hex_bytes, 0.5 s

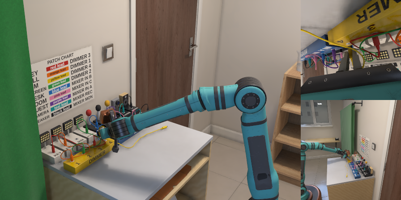R -204 875 1514, -42 56 72, -86 0 -50, 12. Camera 949, 1 41 91, 100 -2 0

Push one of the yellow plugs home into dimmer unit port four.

87B7FF84D8027AC7FFFFF
